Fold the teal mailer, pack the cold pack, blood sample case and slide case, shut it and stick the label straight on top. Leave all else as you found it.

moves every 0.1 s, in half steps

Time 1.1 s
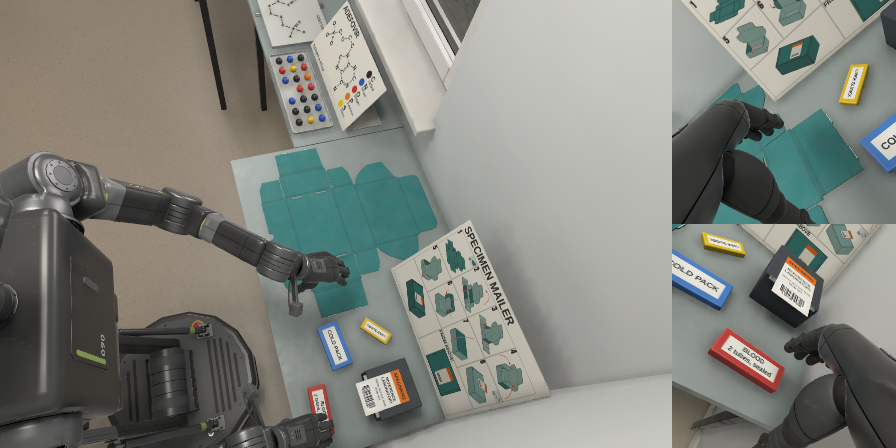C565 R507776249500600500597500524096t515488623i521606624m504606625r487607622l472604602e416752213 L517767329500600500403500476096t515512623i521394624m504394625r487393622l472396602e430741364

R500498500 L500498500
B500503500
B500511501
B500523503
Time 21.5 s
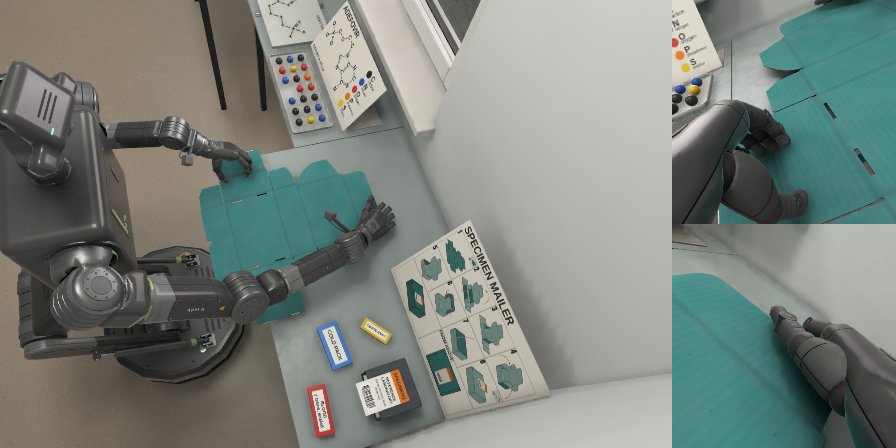C565 R556803392507592538573469561000t564596580i523581605m505584611r487578605l468569591e471754317 L453796423524593474406516469049t515484624i521420625m504419625r488417621l472415609e341772435

L533492532506498519500t500504500m500499500l500501500
L559498549513498524500
L551506540510500518500
L523514517
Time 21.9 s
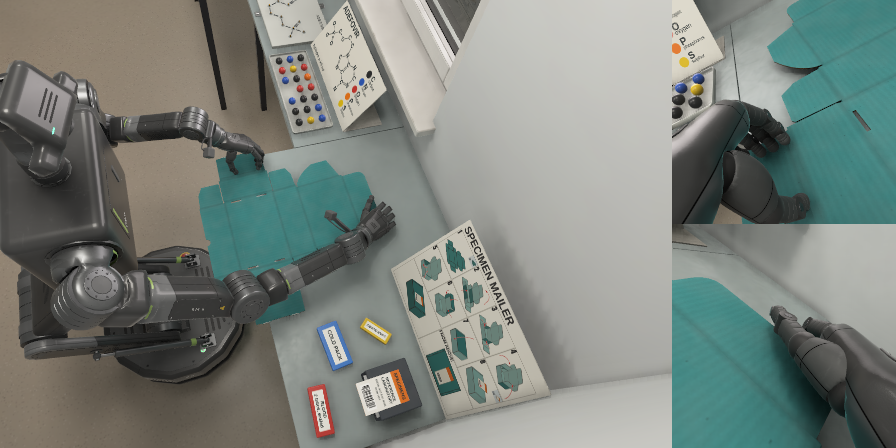C565 R556803392507592538573469561000t564596580i523581605m505584611r487578605l468569591e471754317 L461797430513597479405505469054t515488624i521419625m504418625r488418621l472416609e356775442

Ri499500500 L501520502501500502500
L496522498
R499498498 Lt498500501
L497522497t498500501
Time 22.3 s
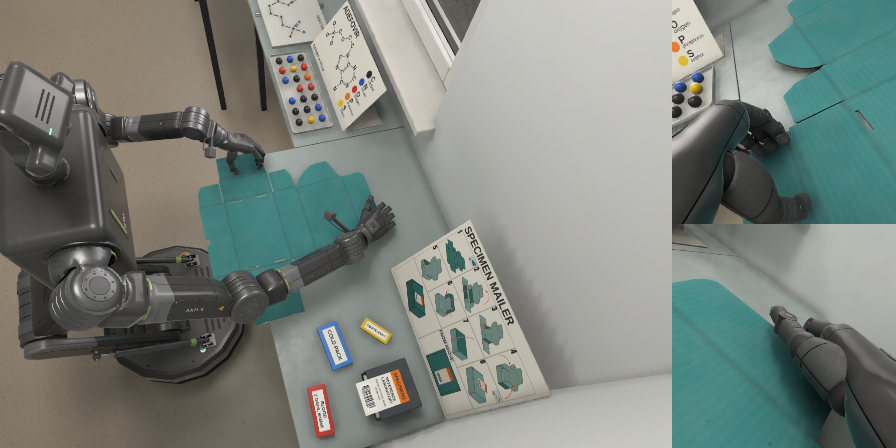C565 R556802392507592538573469561000t564596580i522581605m505584611r487578605l468569591e471754317 L461797431512597479405505468054t517488624i521419625m504418625r488417621l472416609e357775442

hold
Lt497500501r500501501
Ri501499500 Lm500500501
R496486501498500501500
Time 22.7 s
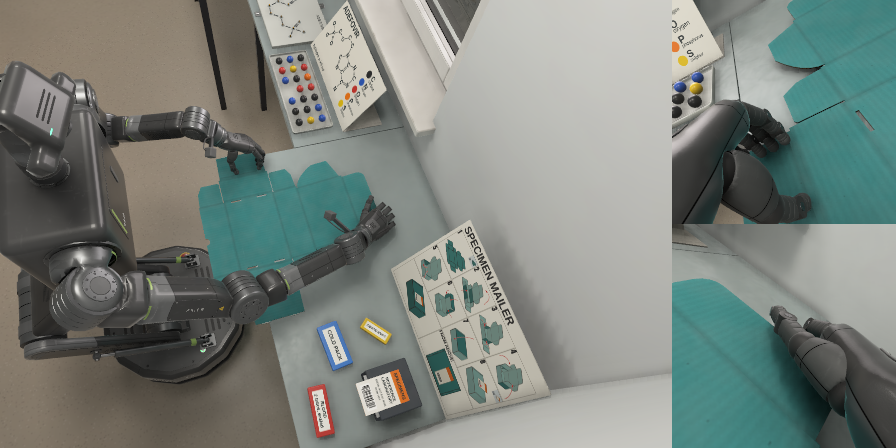C565 R556802392507592538573469561000t564596580i523581605m505584611r487578605l468569591e471754317 L461797431512597479405505468055t517488624i521419625m504418625r488418622l472416609e358775442

R487464501495502504500 Lt496501501
R477436504492502507500
R468414506491502511500
R461400516491500514500 Lt496500500
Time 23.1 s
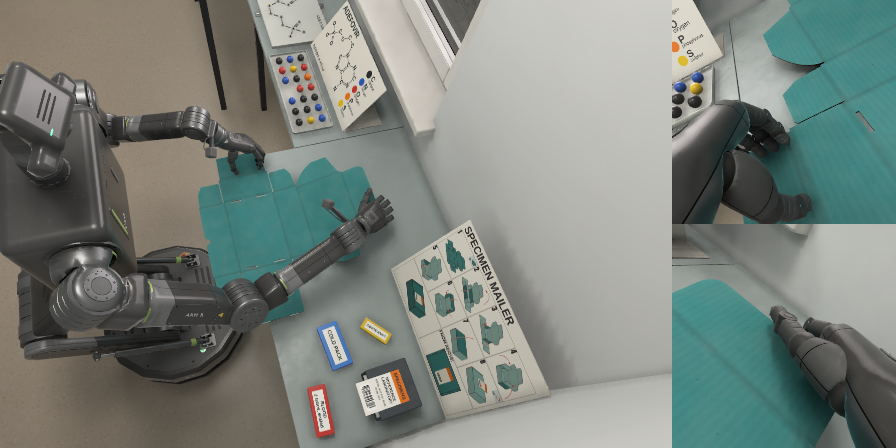C565 R551789392503594534576476561000t564596580i523581605m505584611r487578605l468569591e471755313 L461797431512597479405505468055t516488625i521419625m504418626r488418622l472416609e358775442

R451394526489502515500
R441398536488504516500 Lt495500499m500500499
R436398540486506517500 Lr500500499
R429402538486506517500i501498500e520466525 Lt495500500
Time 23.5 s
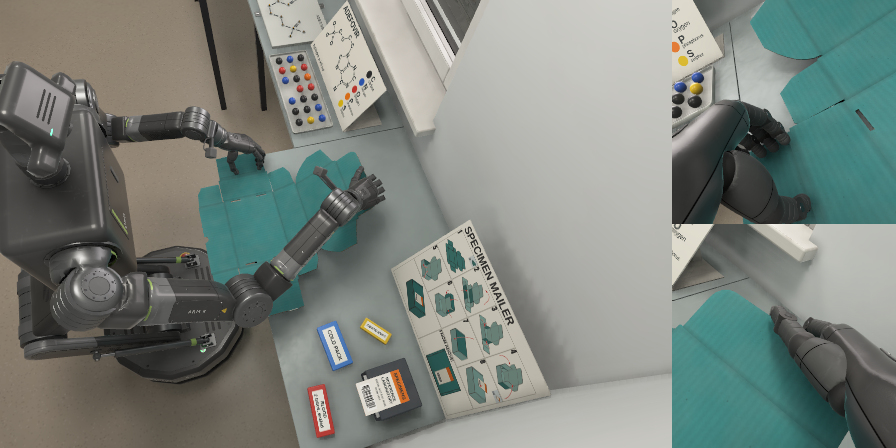C565 R540770398494596526580489559000t564596580i523581605m505584611r487578605l468569591e474752315 L461797431512597479405505468055t516488624i521419625m504418625r488418621l472416609e358775442

R424406534488506516500e526460517
R417412527488506516500e525458510
R411418522489506515500e520462514 Lt495500500
R405422516492508515500l500499500e522458504
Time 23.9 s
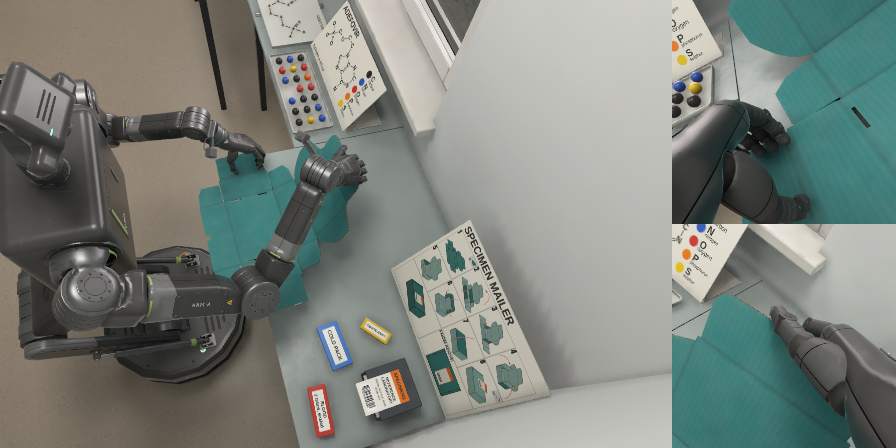C565 R525754401486597520583500556000t564596580i524580605m505584611r487578605l468569591e478744317 L461797431511597479405504468054t515488624i521419625m504418625r488418621l472416609e358775442

R400426510493508514500i500499500e530450492 Lr500500501
R396432503492510512500e535438483 Lm500500501
R392444498492510512500e531436484 Lt495501501
R390452495493510514500e528432486
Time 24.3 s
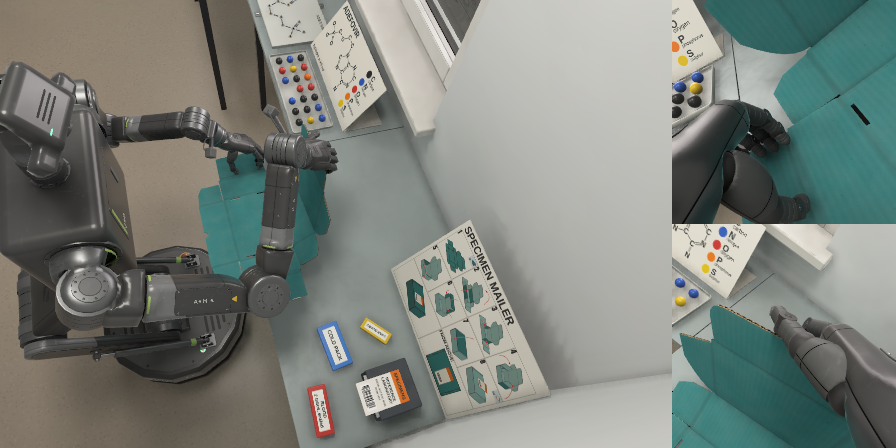C565 R502740402480597516587510549000t564596580i523580605m505584611r487578605l468568591e484733315 L461797431512597479405505468054t515488624i521419625m504419625r488418622l472416609e358775442

R387460492493508514500e525430489
R386468485493506514500i499499499e524428487
R384478476492504515500e519428486 Lt495501500
R386490469492504515500i500501500e517430483 Lr499499500
